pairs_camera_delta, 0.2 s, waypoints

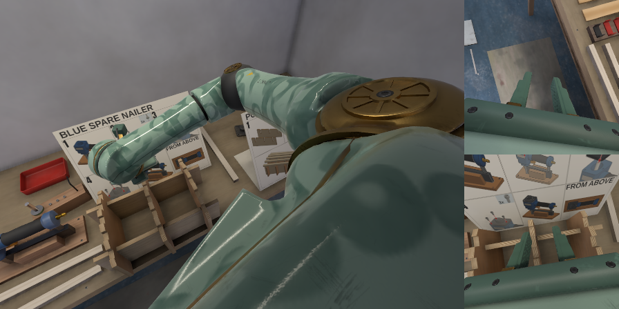R -258 41 633, -15 13 98, 86 -47 19, 36. L -500 515 288, -58 50 64, 0 -79 62, 33. Base. Head -54 52. Camera 726, 0 -62 -78

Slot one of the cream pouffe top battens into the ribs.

R: position x=+41 y=-37 z=+32 rotation rx=+3.0 ry=-0.7 rz=-0.1 | L: position x=+0 y=+0 z=+0 rotation rx=+0.0 ry=+0.1 rz=-0.3 | base forward=+0 left=+1 turn_left=+0.0 | head pan=+0.4 tilt=+0.1
